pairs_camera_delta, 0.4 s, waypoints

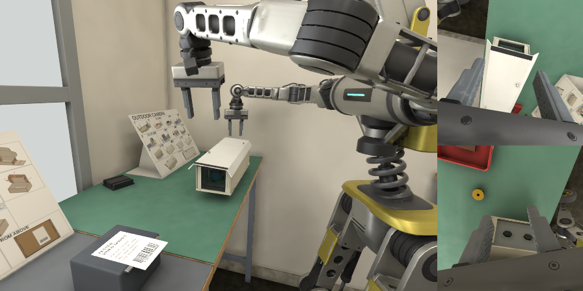R 84 -61 1149, -2 97 23, 99 -1 12, 42. L -38 -81 577, 8 86 51, -96 -8 28, 60. Base. Camera 368, 2 -97 -23

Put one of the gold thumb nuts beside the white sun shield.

R: position x=-11 y=+11 z=+7 rotation rx=+0.6 ry=-39.5 rz=-9.2 | L: position x=+0 y=+0 z=+0 | base forward=+0 left=+0 turn_left=+0.0
